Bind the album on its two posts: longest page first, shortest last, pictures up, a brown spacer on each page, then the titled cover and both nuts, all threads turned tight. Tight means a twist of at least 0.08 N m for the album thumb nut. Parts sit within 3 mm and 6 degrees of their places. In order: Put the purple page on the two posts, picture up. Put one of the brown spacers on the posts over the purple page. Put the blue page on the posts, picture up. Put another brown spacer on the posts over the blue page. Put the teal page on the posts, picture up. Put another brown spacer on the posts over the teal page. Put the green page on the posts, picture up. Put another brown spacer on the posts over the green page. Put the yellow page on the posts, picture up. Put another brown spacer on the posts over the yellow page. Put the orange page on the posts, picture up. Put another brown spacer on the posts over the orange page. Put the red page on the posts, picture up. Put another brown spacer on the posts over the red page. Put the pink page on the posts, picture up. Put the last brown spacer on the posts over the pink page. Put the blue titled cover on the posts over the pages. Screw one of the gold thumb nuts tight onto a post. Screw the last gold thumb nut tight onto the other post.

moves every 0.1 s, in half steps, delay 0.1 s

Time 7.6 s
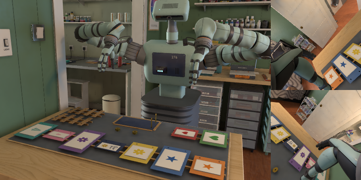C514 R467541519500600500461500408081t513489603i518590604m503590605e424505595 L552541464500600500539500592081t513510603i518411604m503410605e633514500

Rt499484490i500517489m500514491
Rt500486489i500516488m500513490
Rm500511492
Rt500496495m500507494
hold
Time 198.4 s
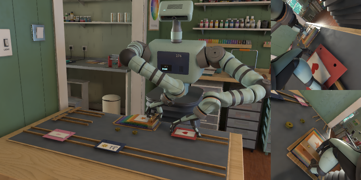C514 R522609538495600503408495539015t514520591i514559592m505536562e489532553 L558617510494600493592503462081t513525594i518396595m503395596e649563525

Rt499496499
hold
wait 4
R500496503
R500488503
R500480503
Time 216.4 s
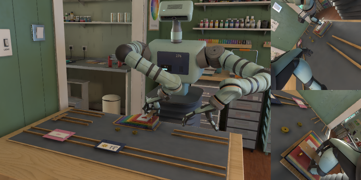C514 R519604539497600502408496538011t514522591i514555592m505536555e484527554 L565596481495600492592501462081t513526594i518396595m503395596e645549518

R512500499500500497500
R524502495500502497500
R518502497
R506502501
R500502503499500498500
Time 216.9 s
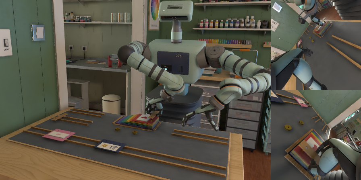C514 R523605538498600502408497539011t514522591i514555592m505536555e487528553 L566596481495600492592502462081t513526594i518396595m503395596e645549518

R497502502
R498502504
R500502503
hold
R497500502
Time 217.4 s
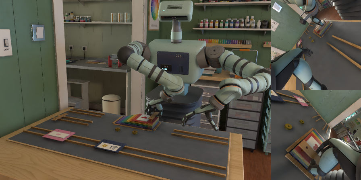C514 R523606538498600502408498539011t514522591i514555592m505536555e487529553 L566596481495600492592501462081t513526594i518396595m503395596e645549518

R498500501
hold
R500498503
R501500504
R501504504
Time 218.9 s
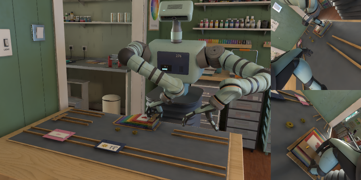C514 R523608538498600502408498539011t514522591i514555592m505536555e487531553 L566596481495600492592501462081t513526594i518396595m503395596e645549518

hold
hold
hold
Rt500501499i500498499 L486492505
Rt501500500i500499500 L468488507
Rt500499500i500501500 L444480510
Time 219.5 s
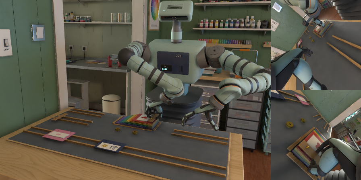C514 R523609538498600502408498539011t514522591i514555592m505536555e487531553 L564596481495600492592502462081t513526594i518396595m503395596e644549517

Rt500498500i500502500 L424474513500500500500
R500496503t499497500 L408470515
Rt499496501i499503500 L401466515
R500494503t499492500i499508499m500500503 L399466517e419486476
Rt499494500m500500505 L402470517
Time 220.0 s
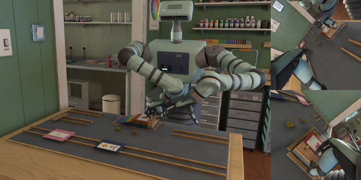C514 R523609538498600502408498539015t514519591i514557592m505536555e487531553 L543590484496600493592501462081t513526594i518396595m503395596e629548511

R500490503m500500505 L417478516
R498486501t500500499i500502500m500500505 L434488513
R498480501 L460498508
R494476502 L482504506
R478466497 L495502504
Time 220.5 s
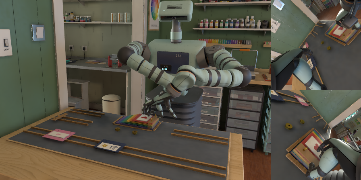C514 R522606538498600502408498539024t513514590i513565591m505536561e487529553 L523586487496600493592501462081t513526594i518396595m503395596e612546508

R457458493502500499500e463470511
R431462489e449468516
R411472485503500500500e437472523
R400480481
R397484481503500500500
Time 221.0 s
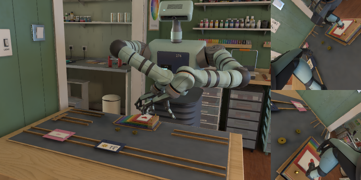C514 R508597535499600503408498539024t513514590i514565591m505536562e475521557 L523587487495600493592502462081t513526594i518396595m503395596e612547508

R397486481
R397484481501498502500
R397482481501498502500
R397480481502500499500
R397480481
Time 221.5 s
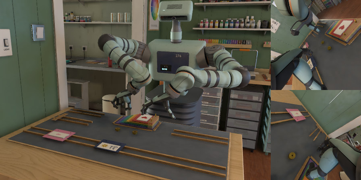C514 R480594529499600505408498538024t513514590i514565591m505536562e460514566 L523587487495600493592502462081t513526594i518396595m503395596e612547508

R397480481501500502500
R399480479501500502500
R399480479501500502500
R400480481501498502500
R400478481
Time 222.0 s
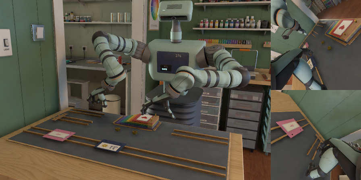C514 R448589522500600507408498538024t513514590i514565591m505536562e451511574 L523587487495600493592502462081t513526594i518396595m503395596e612547508

R400480481500500500500e490520500
R403482481503500500500e496526498
R417490483
R437496487
R464504492
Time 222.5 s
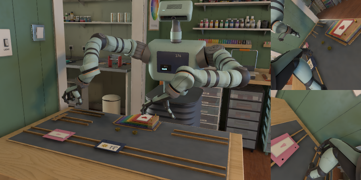C514 R424585517501600510408497538024t513514590i514565591m505536562e450515575 L522586487495600493592502462081t513526594i518396595m503395596e612546508

R485506497
R497504500
hold
hold
hold
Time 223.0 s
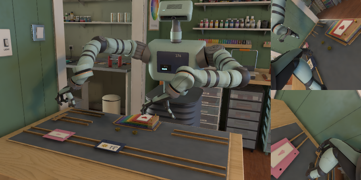C514 R419587516500600509407497538024t513514590i514565591m505536562e450518574 L522587487495600493592502462081t513526594i518396595m503395596e612546508

hold
R504496502
hold
R504496502
hold
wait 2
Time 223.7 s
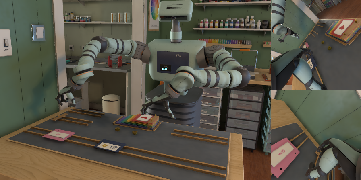C514 R419587516500600509407497538024t513514590i514565591m505536562e450518573 L522587487495600493592502462081t513526594i518396595m503395596e612546508

B504500500
B515501500
L502500499 B528501500
B535501499
B534501499
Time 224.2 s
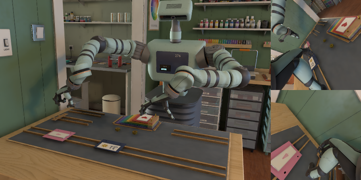C514 R416586506500600509408497538024t513514590i514565591m505536562e447519563 L519587477495600493592502462081t513526594i518396595m503395596e607547499

B525501500
hold
hold
hold
hold
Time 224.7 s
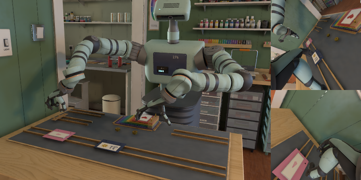C514 R414585501500600508408497538024t513514590i514565591m505536562e444517559 L517586473495600492592502462081t513526594i518396595m503395596e607546493

hold
hold
hold
hold
L503492508
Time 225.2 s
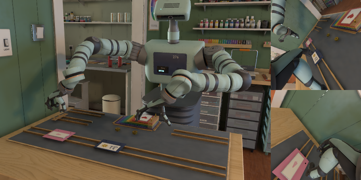C514 R413587500500600509408497538024t513514590i514565591m505536562e444518558 L516587471495600493592502462081t513526594i518396595m503395596e606546493

hold
R501500502 L501500502
R500516500e506514488 L500514500e492530499
R500534500e503522485 L500532500502500499500e492560496
R501542502502500499500e498530484 L500544500e496572491
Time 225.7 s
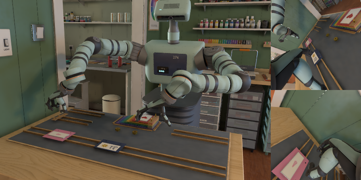C514 R413591500500600509408497538024t513514590i514565591m505536562e444520557 L517591472496600493592501462081t513526594i518396595m503395596e605553493

R501538502e495528486 L502540499e499566488
R501524502e494520489 L501526502498500501500e500552487
R502504503498500501500e500506493 L502506506e501530492
R502492506e504500495 L502492506
R502490506e508500494
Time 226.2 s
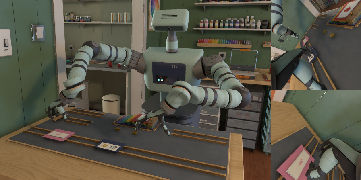C514 R413597500500600509407497538024t513514590i514565591m505536562e443523556 L516597471496600493592501462081t513526594i518396595m503395596e606564490

Re508506491
hold
hold
R501498502t500499502i500503502m500501502
Rt500490508i499514505m499505513
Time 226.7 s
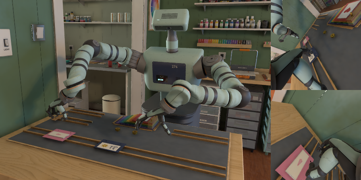C514 R413597500501600509408497538024t513514590i514565591m505536562e443522555 L516597471496600493592501462081t513526594i518396595m503395596e606564490

Rt500477511i501530504m498526531
Rt500466504i504538497m498551532
Rt499465491i505528494m499562517
Rt498476488i504517493m500552498
Rt499487491
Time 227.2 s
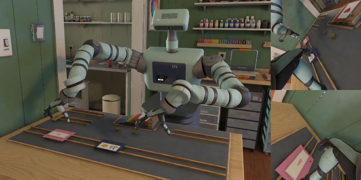C514 R413597500500600509408497538081t513476596i517607591m503599596e443522556 L517597471495600493592501462081t513526594i518396595m503395596e606564490

hold
Rt501498498i500500501m500502500
R502506503t501504503i500495504m500496504
R500520503
R500536503t500504503i500495504m500496503
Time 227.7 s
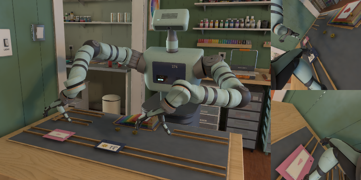C514 R413599500500600509408497538081t513472592i518606593m503607594e443523555 L517597471495600493592501462081t513526594i518396595m503395596e606564490

R500552503t500503502
R501552502t500499499i500499500
R502538503t500502501i500497501m500497501
R502520503t499500500i500499500m500499500
Rt500502501i500498502
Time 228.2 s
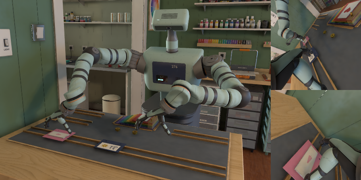C514 R413611500501600510408497538081t513474593i518603595m503604596e443530553 L516597471496600493592501462081t513526594i518396595m503395596e606564490

Rt500503502i500497502m500499501
Rt500500501i500501500m500501500
Rt500501500i500501499m500500501
Rt500499499i500503498m500501499
Ri500501499
R500496503i500501500
hold
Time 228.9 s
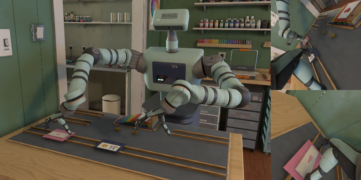C514 R413611500500600509408497538081t513475594i518604595m503604596e443531553 L517597471495600493592501462081t513526594i518396595m503395596e606564490

hold
R501498502
R501502502
R502508503
R502516503
R502520503
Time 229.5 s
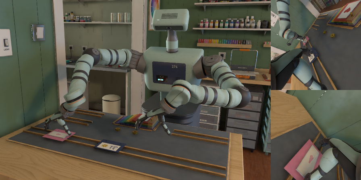C514 R413613500500600509408497538081t513475594i518604595m503604595e444533552 L517597471495600493592501462081t513526594i518396595m503395596e606564490

R502516503
R503510500
hold
hold
R501498504
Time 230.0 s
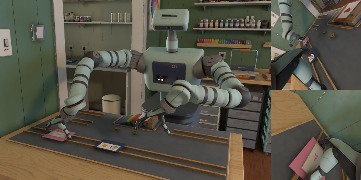C514 R413617500501600509408497538081t513475594i518604595m503604595e444535552 L517597471495600493592501462081t513526594i518396595m503395596e606564490

hold
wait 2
Rt500498499i500494504m500496504
hold
Rt500498499i500494504m500496504
Ri500495503m500494503
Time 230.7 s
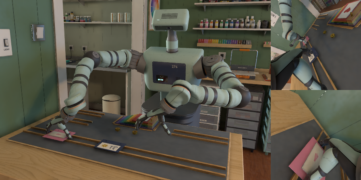C514 R413617500501600509408497538081t513473593i518599598m503601599e444535552 L517597471495600493592501462081t513526594i518396595m503395596e606564490

Rt500502501i500499500m500499500
Rt500503502i500499500m500500499
Rt500504503i500498501m500500499
hold
Rt500502501
R501494502i500496502m500499501
hold
